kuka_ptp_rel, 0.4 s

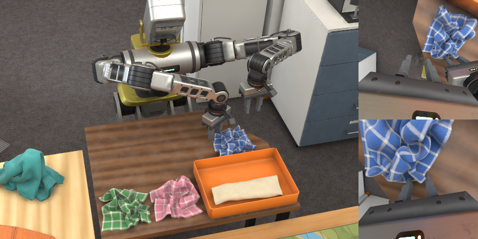R joints 119 -14 -110 85 -56 68 -124, 328 140 814, 0 0 -100, 52 -86 0, 31. L joints 128 71 -104 124 -67 102 -123, 325 284 913, 0 0 -100, 6 -100 0, 36. Torso joints 234. Base. Camera 1632 -407 2164, -71 22 -67, 28 96 2

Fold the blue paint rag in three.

R: PTP_REL {A1 -0.07, A2 -0.02, A3 -0.09, A4 0.05, A5 -0.11, A6 -0.17, A7 0.08}
R: GRIP(32.8)
